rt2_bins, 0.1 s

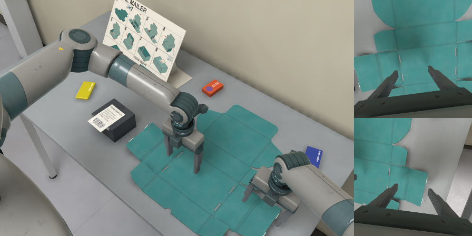R 597 -234 68, 0 12 -99, 5 -99 -12, 104. L 584 65 55, 0 0 -100, 4 -100 0, 104. Base. Camera 70 -372 1038, 49 44 -75, 66 -75 -1

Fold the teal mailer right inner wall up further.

0 127 128 122 129 129 126 47 128 128 119 128 128 127 49 128 128 128
